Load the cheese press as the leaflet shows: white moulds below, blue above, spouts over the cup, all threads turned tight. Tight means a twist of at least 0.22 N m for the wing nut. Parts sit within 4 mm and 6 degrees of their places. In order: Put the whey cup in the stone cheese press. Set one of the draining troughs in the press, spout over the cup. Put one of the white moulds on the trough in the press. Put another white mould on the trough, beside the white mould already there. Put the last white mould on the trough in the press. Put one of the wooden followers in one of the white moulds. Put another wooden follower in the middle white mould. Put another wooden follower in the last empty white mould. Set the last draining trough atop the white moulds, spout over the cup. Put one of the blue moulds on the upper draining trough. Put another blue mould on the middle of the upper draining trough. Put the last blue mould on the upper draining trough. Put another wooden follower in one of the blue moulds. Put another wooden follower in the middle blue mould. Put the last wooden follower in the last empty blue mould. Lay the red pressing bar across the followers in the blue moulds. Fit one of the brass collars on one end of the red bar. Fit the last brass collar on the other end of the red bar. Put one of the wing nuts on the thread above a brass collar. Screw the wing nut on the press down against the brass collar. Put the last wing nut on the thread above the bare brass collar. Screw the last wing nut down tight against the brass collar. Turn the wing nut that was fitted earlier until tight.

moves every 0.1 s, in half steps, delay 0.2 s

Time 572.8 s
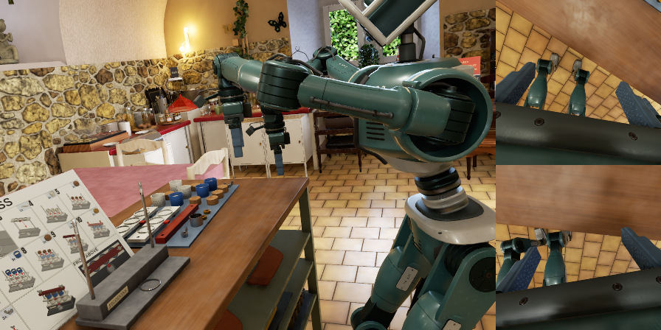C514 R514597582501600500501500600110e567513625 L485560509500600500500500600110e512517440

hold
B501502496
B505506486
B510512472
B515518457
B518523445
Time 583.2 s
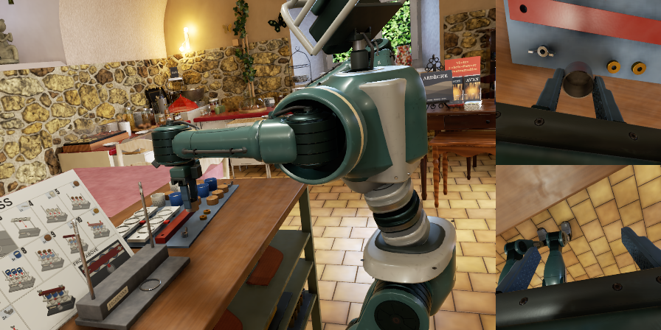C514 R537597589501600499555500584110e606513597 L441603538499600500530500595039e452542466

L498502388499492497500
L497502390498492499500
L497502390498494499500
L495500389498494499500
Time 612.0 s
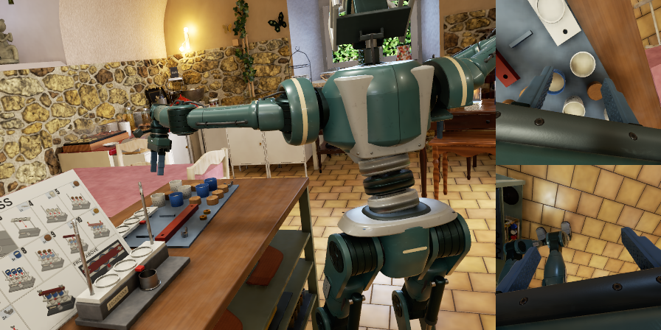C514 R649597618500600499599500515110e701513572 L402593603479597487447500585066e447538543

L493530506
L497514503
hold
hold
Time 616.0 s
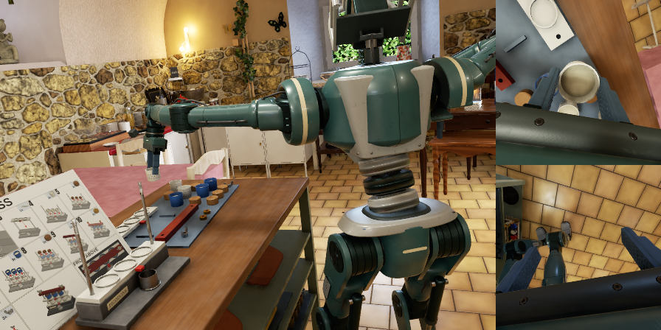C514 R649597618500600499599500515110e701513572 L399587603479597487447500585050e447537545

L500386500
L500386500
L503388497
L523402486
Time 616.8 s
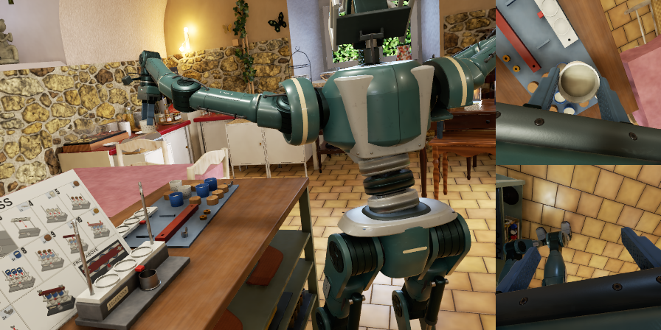C514 R649597618500600499599500515110e701513572 L405545600479597487447500585050e451522548

L545506471e494490452
L527504483e498492473
hold
hold
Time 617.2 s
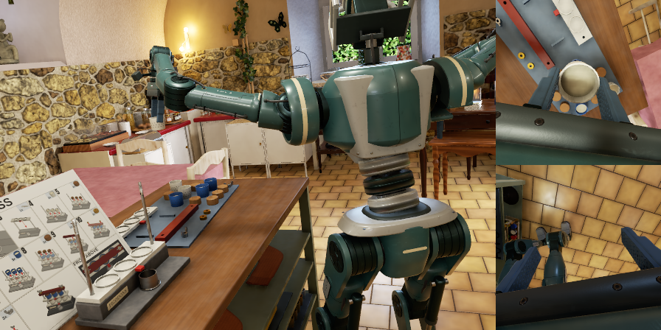C514 R649597618500600499599500515110e701513572 L415544593479597487448500585050e448519535

hold
hold
B499500501
B497500507
B492501517
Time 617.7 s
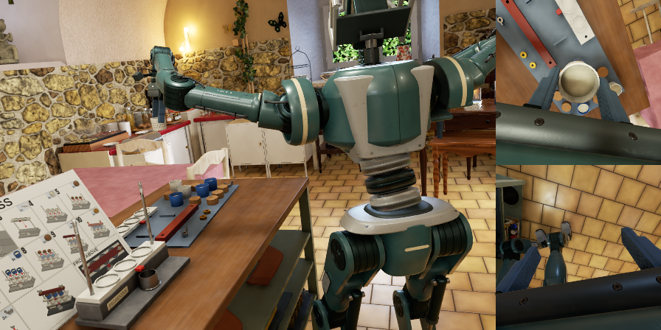C514 R649597618500600499599500515110e701513572 L415544592480597487447500585050e448519533

B485502531
B479502543
B474502554
B470502563
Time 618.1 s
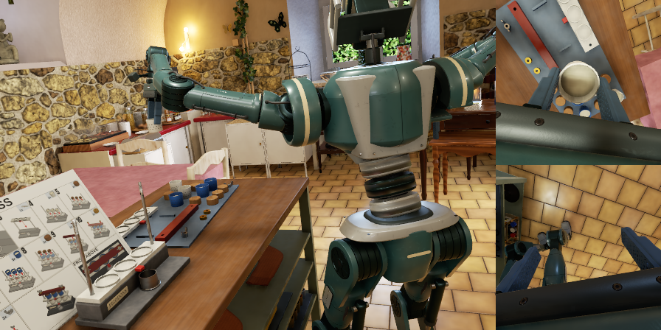C514 R646597619500600499598500518110e698513575 L413544585480597486445500583050e448519524

B467502571
B465502576
B463502578
B462502579
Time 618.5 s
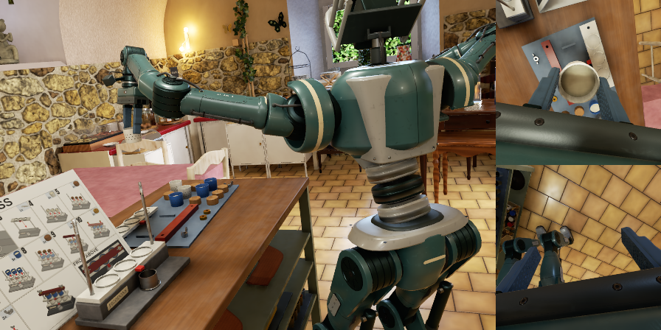C514 R628597616500600499593500537110e688513583 L405544539483597483430500571050e451519488

B463502578
B465502575
B467502569
B471502562
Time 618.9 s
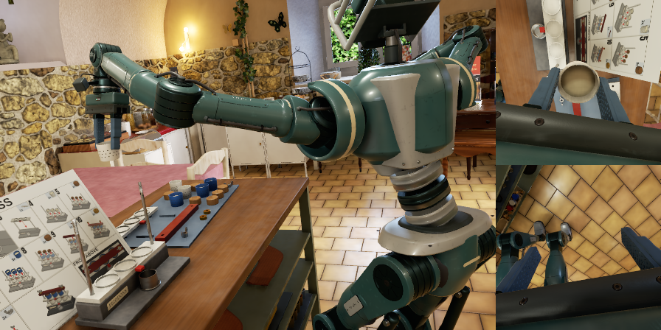C514 R607597609501600499582500557110e673513590 L408544483487597480415500553050e464519444

B476502552
B481502541
B487502528
B493501515
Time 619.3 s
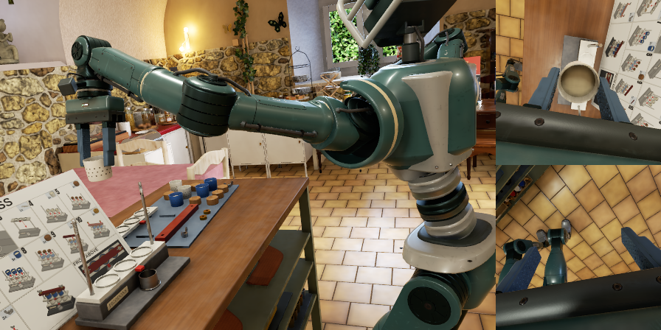C514 R593597600501600499572500570110e660513594 L418544443491597478408500539050e481519412

hold
hold
hold
hold
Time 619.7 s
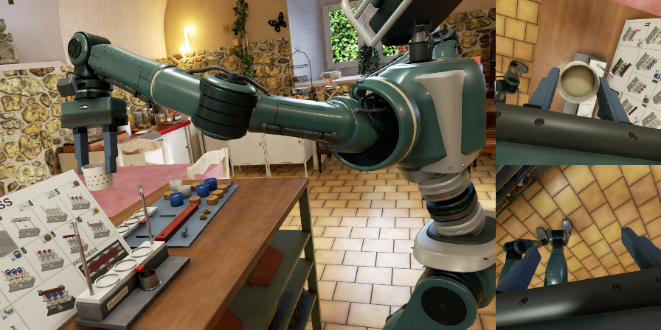C514 R588597596501600499567500575110e657513594 L424544427492597477405500532050e487519403

hold
hold
hold
L499518508
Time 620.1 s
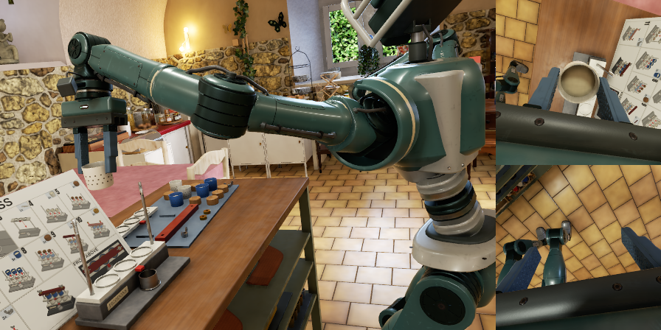C514 R588597597501600499567500575110e657513594 L424544428493597477405500532050e487519403

L495540517
L488560528
L486574533
L481586535
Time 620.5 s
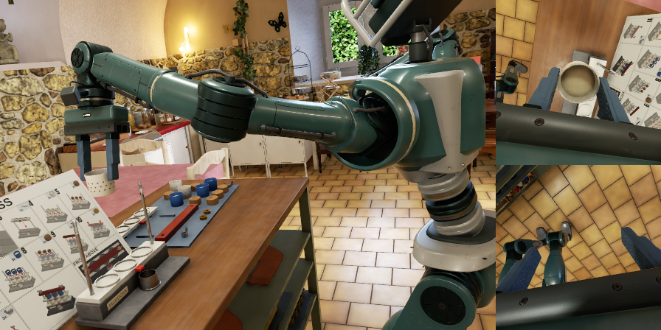C514 R588597597501600499567500575110e657513594 L424548429492597477405500532050e487520403

L476590536
L470594535
L467592532
L464592528e476524536
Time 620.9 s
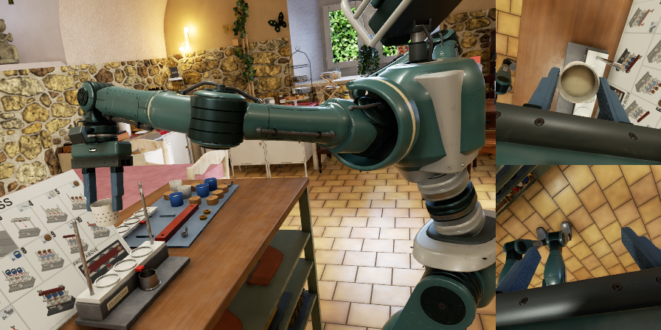C514 R588597597501600499567500575110e657513594 L419568437493597477405501532050e484523406

L463590526e474530541
L466582523
L472568521
L479546515
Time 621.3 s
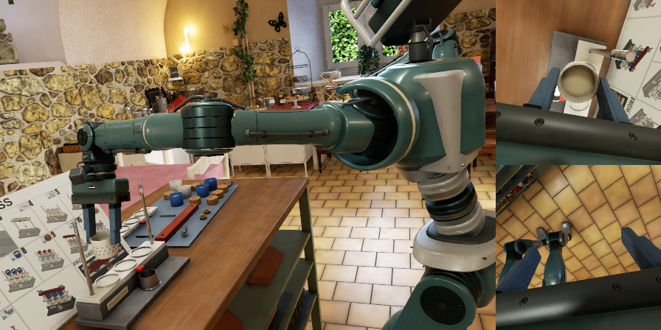C514 R588597597501600499567500575110e657513594 L413585442493597476405501532050e479528414

L485530509
L493514506
L499504502500498500500
hold
